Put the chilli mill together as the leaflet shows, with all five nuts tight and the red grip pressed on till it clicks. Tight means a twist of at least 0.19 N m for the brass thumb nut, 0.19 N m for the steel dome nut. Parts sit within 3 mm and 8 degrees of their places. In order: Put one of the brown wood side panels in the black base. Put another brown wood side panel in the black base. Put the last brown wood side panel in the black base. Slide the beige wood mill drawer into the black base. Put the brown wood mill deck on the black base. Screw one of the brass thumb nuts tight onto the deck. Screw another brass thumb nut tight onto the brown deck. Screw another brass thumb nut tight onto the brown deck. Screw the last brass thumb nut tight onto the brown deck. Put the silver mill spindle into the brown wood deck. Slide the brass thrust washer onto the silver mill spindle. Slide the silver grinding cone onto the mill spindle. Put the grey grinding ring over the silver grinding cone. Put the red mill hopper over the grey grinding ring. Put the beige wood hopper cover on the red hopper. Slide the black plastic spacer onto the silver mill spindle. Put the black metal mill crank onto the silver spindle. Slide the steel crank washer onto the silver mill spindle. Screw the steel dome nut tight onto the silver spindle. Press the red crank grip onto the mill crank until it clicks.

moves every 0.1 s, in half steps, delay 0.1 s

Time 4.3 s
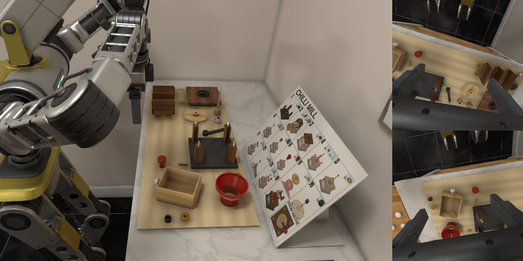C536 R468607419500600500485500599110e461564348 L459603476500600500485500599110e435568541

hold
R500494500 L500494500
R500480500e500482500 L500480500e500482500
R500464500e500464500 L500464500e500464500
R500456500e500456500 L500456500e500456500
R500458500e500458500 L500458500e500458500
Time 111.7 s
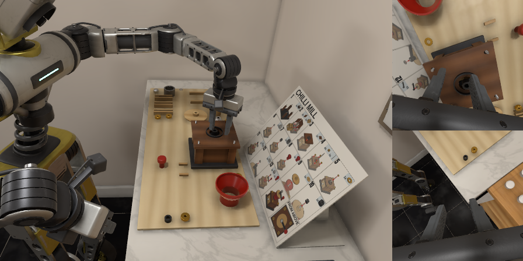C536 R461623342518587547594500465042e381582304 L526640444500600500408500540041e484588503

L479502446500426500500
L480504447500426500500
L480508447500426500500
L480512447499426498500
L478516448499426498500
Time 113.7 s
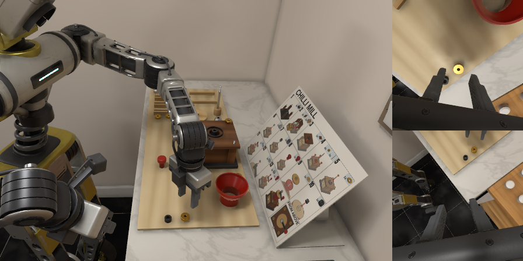C536 R461623342518587547594500465042e381582304 L504658387500600500569500428041e479596455

L497516488500486500500
L498508496500494500500
hold
hold
hold
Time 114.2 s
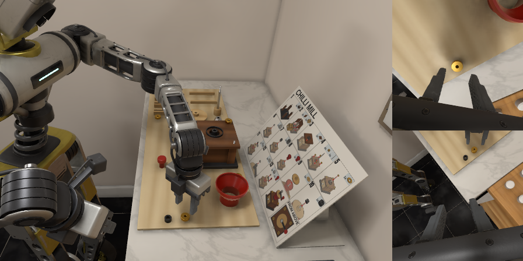C536 R461623342518587547594500465042e381582304 L503660385500600500576500435041e477598452

L500506500
L500516500
L498530501
L498540501
L500542500
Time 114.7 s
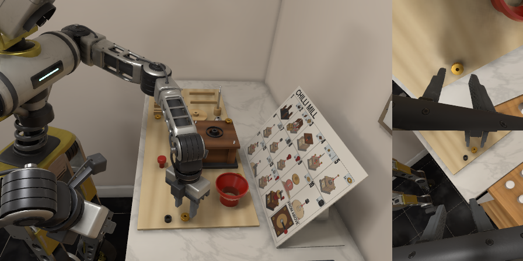C536 R461623342518587547594500465042e381582304 L503664385500600500576500435041e477600452

L501536502
L500526500
L500514500
hold
hold
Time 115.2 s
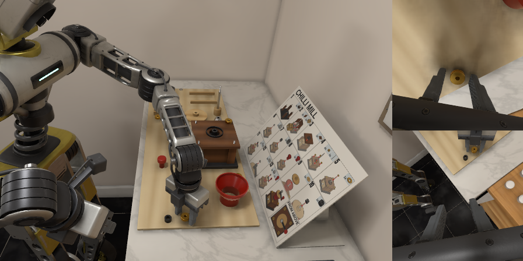C536 R461623342518587547594500465042e381582304 L503672385500600500576500435041e475604451

hold
L500500500499500498460
L500500500499500498460
L500500500500500500476
hold
hold
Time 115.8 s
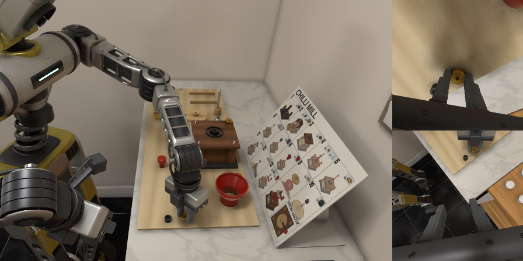C536 R461623342518586547594500465042e381582304 L503672385501600499576499435024e475604451

hold
L503492503
L506482508500498500500
L515468522500490500500
L525454539500484500500
L537440560501476502500
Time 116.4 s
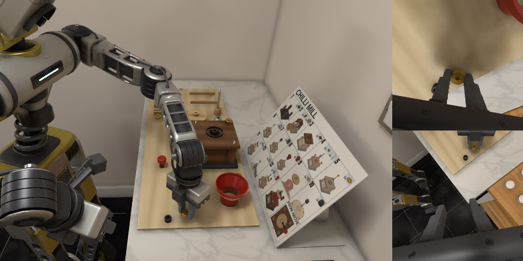C536 R461623342518586547594500465042e381582304 L504669388501600500578499438024e477602454

L548434575501468502500
L555434585500464500500
L557438590500464500500
L559442594501462502500
L560448596501460502500
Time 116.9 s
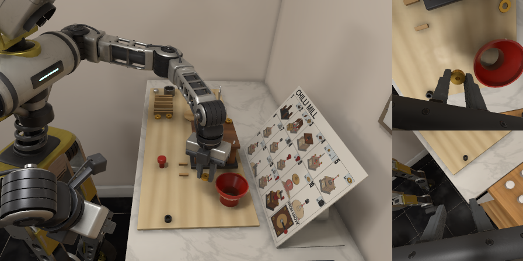C536 R461623342518586547594500465042e381582304 L518651408501600500593499463024e484593472

L562450597500460500500
L562452597500460500500
L556460589500462500500
L549468577502468499500
L536486558502476499500
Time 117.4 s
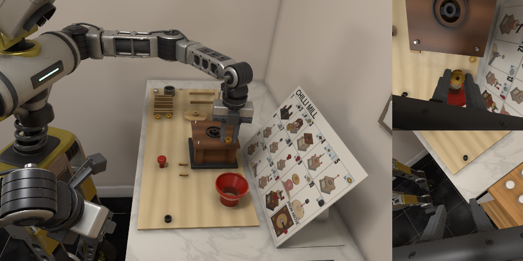C536 R461623342518586547594500465042e381582304 L534638434500600499600500500024e486587488

L524500537500484500500
L513508518
L504510505
L500508500
hold
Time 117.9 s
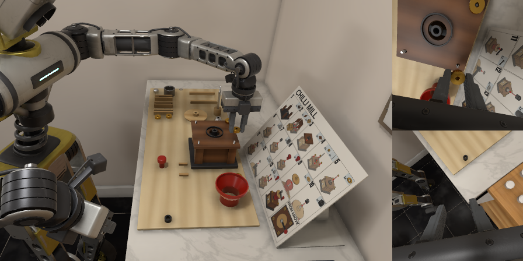C536 R461623342518587547594500465042e381582304 L540637443500600499599500513024e485587490

hold
L500506500
L499514498
L499526498
L500532500
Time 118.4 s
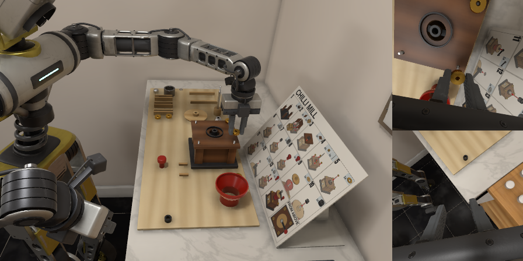C536 R461623342518587547594500465042e381582304 L540639443500600500599500513024e486587491

L498530501
L500522500
L500518500
L500514500
L500508500
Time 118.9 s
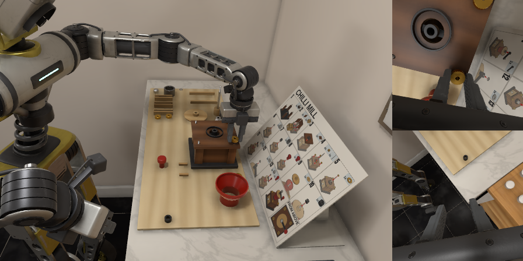C536 R461623342518587547594500465042e381582304 L540647443500600500599500513024e485591491

L500506500500506500500
L498502501500544500500
L498502501501586502500
L500502500501604502500
L500502500500606500500
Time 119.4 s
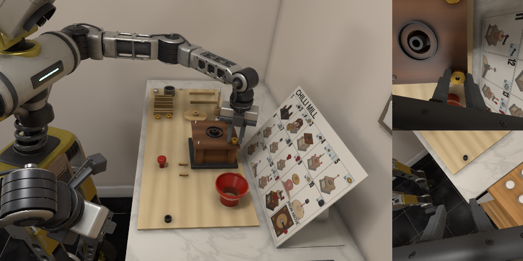C536 R461623342518587547594500465042e381582304 L540648443500600500595500470024e485591490

L500502500500606500500
L500502500500608500500
L500502500500608500500
L500502500500606500500
L500502500500606500500
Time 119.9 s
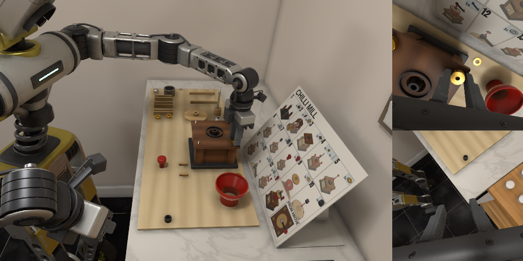C536 R461623342518587547594500465042e381582304 L540648443500600500535500406024e485591490

L500502500500608500500
L500502500500608500500
L500502500500606500500
L500502500500606500500
L500502500500608500500
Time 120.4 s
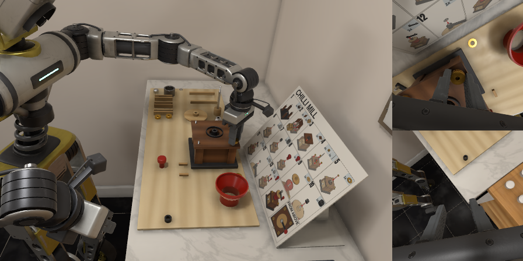C536 R461623342518586547594500465042e381582304 L540648443500600500431500427024e485591490

L499502498500608500500
L499502498500606500500
L499502498500606500500
L499502498500608500500
L499502498500608500500
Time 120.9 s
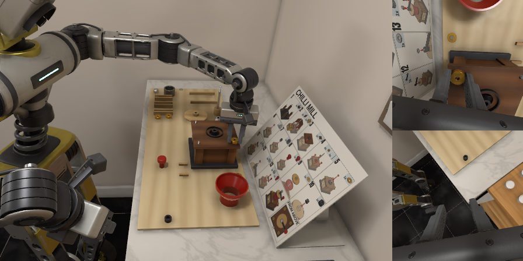C536 R461623342518587547594500465042e381582304 L540648443500600500402500520024e485591490

L499504498500608500500
L499504498500608500500
L499504498500606500500
L497504499500606500500
L497504499500608500500
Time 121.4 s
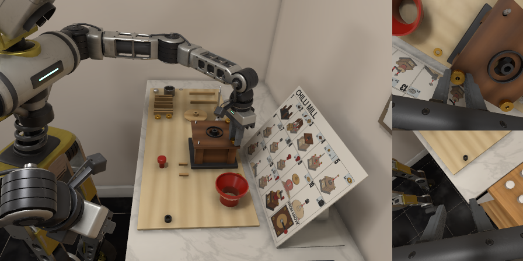C536 R461623342518586547594500465042e381582304 L540648443501600500456500590024e485591490

L497504499501608502500
L497504499501600502500
L497504499501562502500
L497504499501522502500
hold
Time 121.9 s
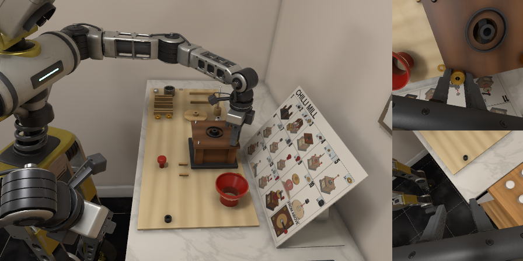C536 R461623342518587547594500465042e381582304 L540648443501600500541500591024e485591491

hold
L497504499500498500510
hold
hold
hold
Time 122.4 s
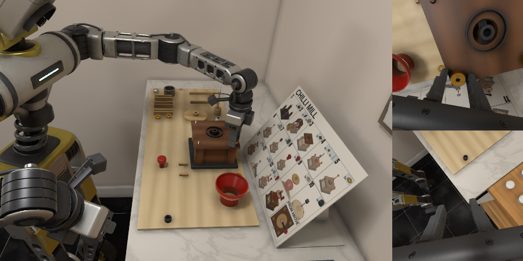C536 R461623342518587547594500465042e381582304 L540648443501600500542500591034e485591491

L500498500500494500500
L500498500500456500500
L500498500500416500500
L502500499498400501500
L502500499498396501500
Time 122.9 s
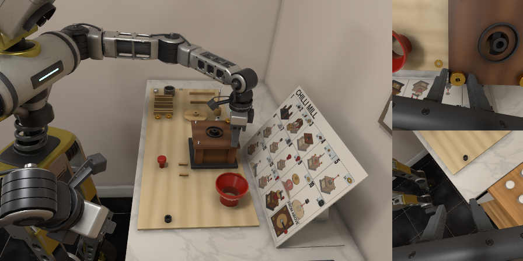C536 R461623342518587547594500465042e381582304 L540648443500600500501500600034e485591491

L500500500500396500500
L500500500500396500500
L500500500500396500500
L501502502500396500500e499494503
L500502500500396500500
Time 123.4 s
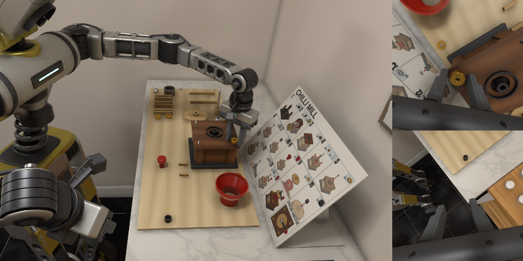C536 R461623342518587547594500465042e381582304 L540648443500600500417500556034e485592491

L500498500498394501500
L500498500498394501500
L500500500500396500500
L500502500500396500500
L500500500500396500500
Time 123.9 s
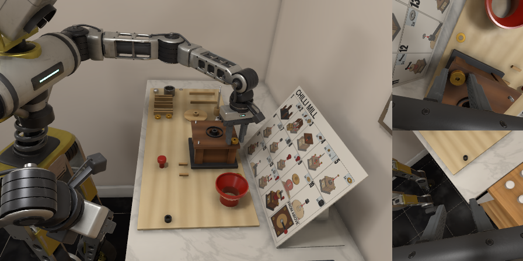C536 R461623342518587547594500465042e381583304 L540648443500600500408500461034e485591490

L500500500500396500500
L500500500500396500500
L500500500500396500500
L500500500500396500500
L500500500500396500500
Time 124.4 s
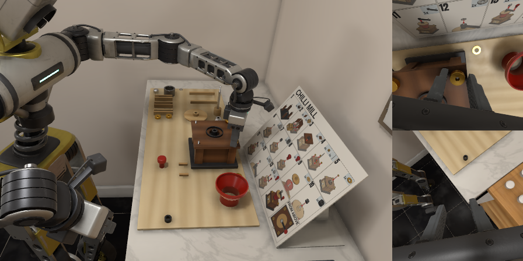C536 R461623342518587547594500465042e381583304 L540648443500600500482500402034e485591490

L498500501500396500500
L500500500500396500500
L500502500498396501500
L500502500498396501500
L500500500500396500500
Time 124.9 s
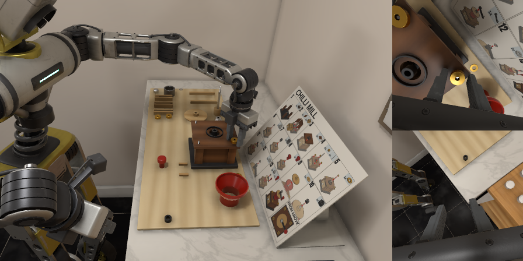C536 R461623342518586547594500465042e381583304 L540648443500600500565500424034e485591491

L500498500500396500500
L500500500500402500500
L500500500500438500500
hold
hold
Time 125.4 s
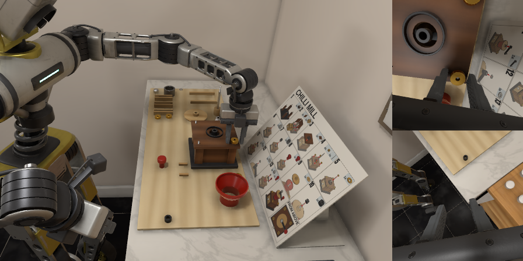C536 R461623342518587547594500465042e381583304 L540648443501600500600499500034e485591491

hold
L500500500500500500478
hold
hold
hold
L500500500500526500500
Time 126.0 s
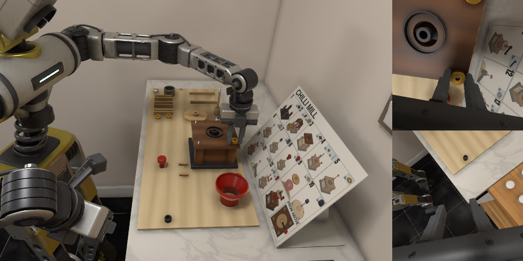C536 R462623342518587547594500465042e381583304 L540648443501600500600499501024e485591491

L500500500501570502500
L500500500500600500500
L500500500500608500500
L500500500500608500500
L500500500500610500500
